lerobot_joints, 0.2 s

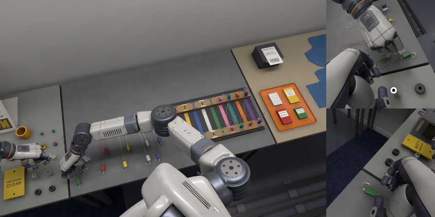R joints 65 -4 -87 67 96 -55 -19, 421 226 855, -34 2 -94, 7 100 0, 12, tips 17 28 106, 18 66 107, 7 43 74, -10 40 66, -22 39 59. L joints 73 53 -82 68 121 -90 -76, 510 333 906, -31 5 -95, 6 100 3, 9, tips 17 -30 107, 17 -65 108, 6 -43 74, -10 -40 66, -22 -40 59. Torso joints 707. Base. Camera 43 20 1936, 39 -23 -89, -49 -87 0
{"right_j1.pos": 65.4, "right_j2.pos": -4.3, "right_j3.pos": -86.6, "right_j4.pos": 67.0, "right_j5.pos": 95.8, "right_j6.pos": -54.8, "right_j7.pos": -18.7, "right_grip.pos": 12, "right_thumb_x.pos": 16.8, "right_thumb_y.pos": 27.9, "right_thumb_z.pos": 106.2, "right_index_x.pos": 17.5, "right_index_y.pos": 66.0, "right_index_z.pos": 107.4, "right_middle_x.pos": 6.6, "right_middle_y.pos": 43.3, "right_middle_z.pos": 74.4, "right_ring_x.pos": -9.8, "right_ring_y.pos": 40.3, "right_ring_z.pos": 66.2, "right_little_x.pos": -21.5, "right_little_y.pos": 39.4, "right_little_z.pos": 59.2, "left_j1.pos": 72.8, "left_j2.pos": 53.2, "left_j3.pos": -82.3, "left_j4.pos": 67.6, "left_j5.pos": 120.8, "left_j6.pos": -90.2, "left_j7.pos": -76.1, "left_grip.pos": 10, "left_thumb_x.pos": 17.2, "left_thumb_y.pos": -29.7, "left_thumb_z.pos": 106.5, "left_index_x.pos": 17.5, "left_index_y.pos": -64.9, "left_index_z.pos": 107.9, "left_middle_x.pos": 6.5, "left_middle_y.pos": -43.0, "left_middle_z.pos": 73.7, "left_ring_x.pos": -9.7, "left_ring_y.pos": -40.2, "left_ring_z.pos": 65.7, "left_little_x.pos": -21.5, "left_little_y.pos": -39.5, "left_little_z.pos": 59.3, "t1.pos": 707.4, "forward.pos": 0.0, "left.pos": 0.0, "turn_left.pos": 0.0}

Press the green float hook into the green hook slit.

{"right_j1.pos": 65.3, "right_j2.pos": -4.4, "right_j3.pos": -86.9, "right_j4.pos": 67.3, "right_j5.pos": 95.2, "right_j6.pos": -54.4, "right_j7.pos": -17.9, "right_grip.pos": 12, "right_thumb_x.pos": 16.0, "right_thumb_y.pos": 27.7, "right_thumb_z.pos": 106.0, "right_index_x.pos": 17.5, "right_index_y.pos": 66.6, "right_index_z.pos": 107.4, "right_middle_x.pos": 6.6, "right_middle_y.pos": 43.4, "right_middle_z.pos": 73.7, "right_ring_x.pos": -9.8, "right_ring_y.pos": 40.3, "right_ring_z.pos": 66.3, "right_little_x.pos": -21.5, "right_little_y.pos": 39.6, "right_little_z.pos": 59.3, "left_j1.pos": 72.8, "left_j2.pos": 53.2, "left_j3.pos": -82.3, "left_j4.pos": 67.6, "left_j5.pos": 120.8, "left_j6.pos": -90.2, "left_j7.pos": -76.1, "left_grip.pos": 10, "left_thumb_x.pos": 17.2, "left_thumb_y.pos": -29.7, "left_thumb_z.pos": 106.6, "left_index_x.pos": 16.8, "left_index_y.pos": -65.2, "left_index_z.pos": 107.8, "left_middle_x.pos": 6.5, "left_middle_y.pos": -43.1, "left_middle_z.pos": 73.9, "left_ring_x.pos": -9.7, "left_ring_y.pos": -39.5, "left_ring_z.pos": 65.6, "left_little_x.pos": -21.7, "left_little_y.pos": -39.7, "left_little_z.pos": 58.9, "t1.pos": 707.4, "forward.pos": 0.0, "left.pos": 0.0, "turn_left.pos": 0.0}
